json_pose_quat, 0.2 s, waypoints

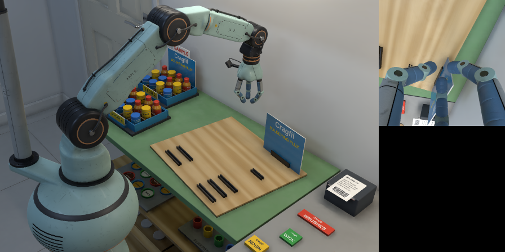R 563 -287 220, 1 0 -100, 80 -60 1, 19, tips 0 -18 147, 15 9 146, -15 9 146. Base. Camera -823 -794 1064, 73 40 -55, 48 -88 0
{"arm": {"position": [0.563, -0.287, 0.220], "rotation": [0.002, 0.896, 0.445, 0.005], "gripper": 0.019, "thumb": [0.000, -0.018, 0.147], "index": [0.015, 0.009, 0.146], "middle": [-0.015, 0.009, 0.146]}, "base": [0.000, 0.000, 0.000]}

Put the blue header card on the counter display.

{"arm": {"position": [0.563, -0.343, 0.218], "rotation": [0.006, 0.880, 0.474, 0.000], "gripper": 0.020, "thumb": [0.000, -0.018, 0.146], "index": [0.016, 0.009, 0.146], "middle": [-0.016, 0.009, 0.146]}}
